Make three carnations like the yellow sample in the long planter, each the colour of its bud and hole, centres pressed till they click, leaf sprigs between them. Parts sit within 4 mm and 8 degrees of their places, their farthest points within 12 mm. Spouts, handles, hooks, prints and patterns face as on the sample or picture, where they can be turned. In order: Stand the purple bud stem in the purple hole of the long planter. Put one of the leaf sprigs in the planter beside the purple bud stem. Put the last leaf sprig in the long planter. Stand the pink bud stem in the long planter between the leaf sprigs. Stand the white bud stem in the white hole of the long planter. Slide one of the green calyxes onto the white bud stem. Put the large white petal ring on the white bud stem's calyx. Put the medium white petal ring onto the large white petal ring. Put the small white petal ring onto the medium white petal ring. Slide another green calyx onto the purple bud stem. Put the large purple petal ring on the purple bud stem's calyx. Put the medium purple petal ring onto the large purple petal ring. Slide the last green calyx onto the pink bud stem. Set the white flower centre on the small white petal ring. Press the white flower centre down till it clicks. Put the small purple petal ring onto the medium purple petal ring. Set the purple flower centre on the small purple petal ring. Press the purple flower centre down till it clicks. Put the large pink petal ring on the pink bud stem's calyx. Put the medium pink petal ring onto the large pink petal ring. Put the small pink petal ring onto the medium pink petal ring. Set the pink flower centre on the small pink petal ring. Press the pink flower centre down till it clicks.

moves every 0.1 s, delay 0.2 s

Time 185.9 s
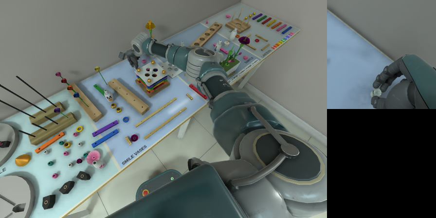C559 R454641409500600500437500578013t515530625i524556626m506558626r490541562l479540556e529573335 E474560

R535459503499487500500e529487502
R542466503499487500500e532488499
R546471502500487500500
R549474500500487500500
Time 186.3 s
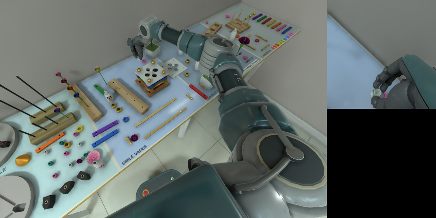C559 R466622411500600500424500565013t515530625i524556626m506558626r490541562l479540556e543565336 E474560

R549475498499488500500
R549477495499488500500
R549477493500487500500
R549477491500487500500
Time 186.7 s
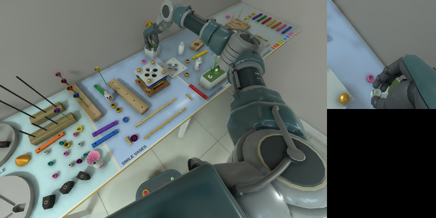C559 R487611411500600500413500550013t515530625i524556626m506558626r490541562l479540556e557562333 E474560

R548476489500488500500
R548477487499488500500e524489490
R548478486499487500500
R548479484500487499500
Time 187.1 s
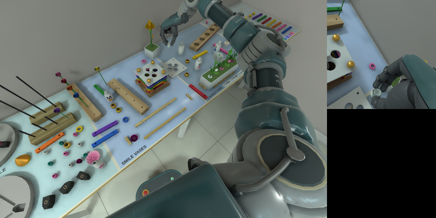C559 R509601407500600501405500532013t515530625i524556626m506558626r490541562l479540556e569559329 E474560

R548481482500488499500
R548482479499488500500
R548485477499487500500
R548488475500487500500
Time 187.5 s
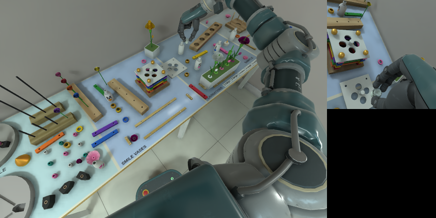C559 R530592400500600501401500514013t515530625i524556626m506558626r490541562l479540556e580555323 E474560

R546492472500488500500
R544498469499488499500
R540503470499488499500
R524505481
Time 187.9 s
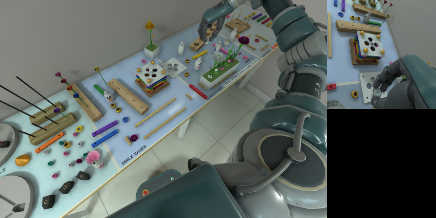C559 R553588388500600501400500492013t515530625i524556626m506558626r490541562l479540556e590554315 E474560

R507504493499498500500
R499502498
hold
hold
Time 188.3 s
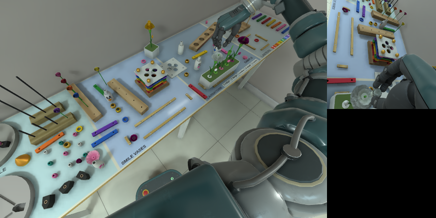C559 R559589383500600500401500486013t515530625i524556626m506558626r490541562l479540556e593554312 E474560

R500499498
R500500498
R502503496501500501500
R505506493501500502500
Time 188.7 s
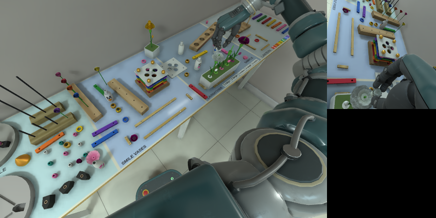C559 R559590383500600500401500486013t515530625i524556626m506558626r490541562l479540556e593554311 E474560

R504508494
R501509497t500506498
R499510498
R499508499e500499499
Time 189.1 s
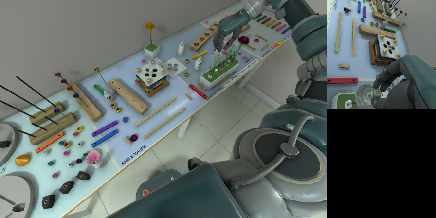C559 R561593382498600501401498486013t515530625i524556626m506558626r490541562l479540556e595554309 E474560

R500504499
R500500498
hold
hold
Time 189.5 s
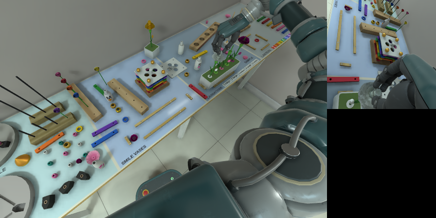C559 R561596382498600500401498486012t514530624i524556626m506558626r490541562l479540556e595553309 E474560

R499500499t500504499i500497499
R499501499t500501500i500499500m500499500
Rt500499500i500501500m500501500
Rt500499500i500502500m500502500
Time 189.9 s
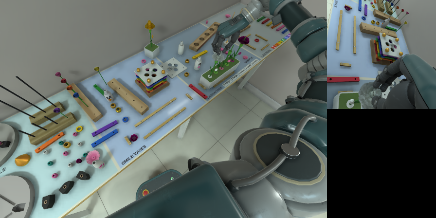C559 R561596382498600500401498486013t514529624i524556626m506558626r490541562l479540556e595553309 E474560

R499499498t500498500i500503500m500503500
R499498498t500498500i500503500m500503500
R500491499500500499500t500497500i499504500m500504500
R501486500500500498500t501500500i499506500m500504500r500500502l500500502
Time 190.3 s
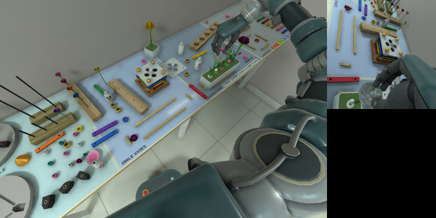C559 R561596381498600500401498486018t514527624i524559626m506561626r490541562l479540556e595553309 E474560

R501489500t501502500
Rt501503500
Ri501500500r500500502l500500502
Ri501499499
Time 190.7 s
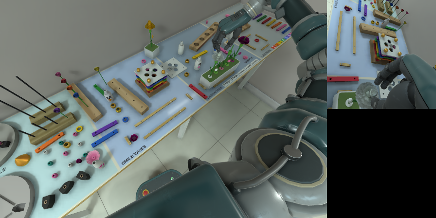C559 R561592382500600500401500486021t515529624i523565626m506565626r490541564l478539558e594553310 E474560

Rt500503500i500495499m500496499r500499502l501500502
R499500498t500505500i500493500m500494500
Rt500505500i500495500
Rt500505500i500495500m500495500
Rt500505500i500494500m500494500
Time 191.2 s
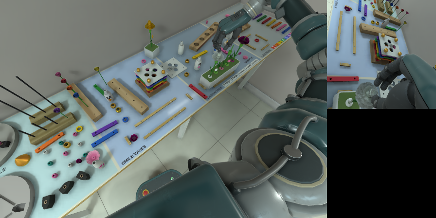C559 R561592382500600500401500486010t515534624i524558626m506559626r490540566l479539560e594553310 E474560

Rt500505500m500494500
Rt500505500i500494500m500494500
Rt500505500
Rt500502499m500498499
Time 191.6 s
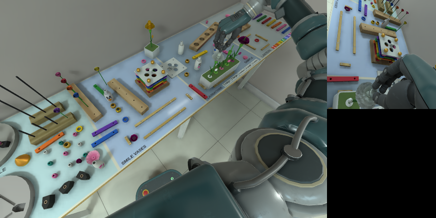C559 R561592382500600500401500486000t515539625i524553626m506553626r490540566l479539560e594553310 E474560

Rt501512496i498493497m499493497r500500499l500500499
Rt502522491i497489495m499489494r500500497l500500497
R499500498t504530485i495485493m498485492l501500497
Rt503521491i497490496m499490495r500500497
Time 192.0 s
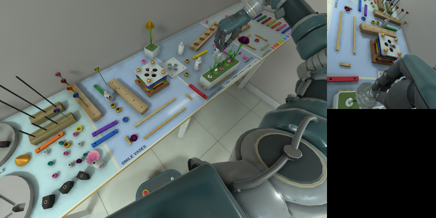C559 R561592382500600500401500486000t515544624i524549625m507549625r490540564l479539558e594553310 E474560

R499501498t501510496i497496498m498496498r500500497l501501498
R500503498t499498500i497502500m498501500l500500498
R500506498t500499500i499501500r500500497l500500498
R499508499t501501499i500499500r500501498l500501498
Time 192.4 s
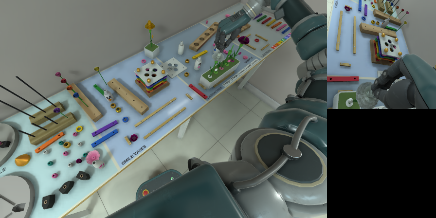C559 R561593382500600500401500486000t515544623i524550625m506550625r490540561l479540555e595553310 E474560

R499510499t501506498i499495499m500497500r500501500l500501500
R500512499r500501502l500500501
R500513499499500499500l500499502
R500512499r500500502
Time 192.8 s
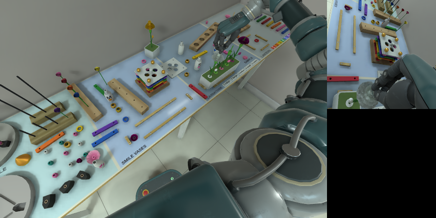C559 R561594383499600501401499486000t515542624i524549625m505549624r490541561l478541555e595554311 E474560

R501504500t501508498i498496498m500497499l501500501
R501496500
R499495499
R498495498i499498499m500499499
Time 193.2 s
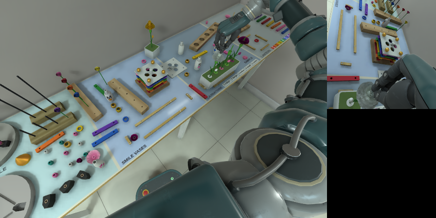C559 R562593382500600500401500486000t515542624i524549625m505548625r490541562l479540556e594553310 E474560

Rt501508497i499497498m500498498
Rt501509497i498496498m500497498
Rt501509497i498495498m500496498
R500499498t501505498i499498499m500499499
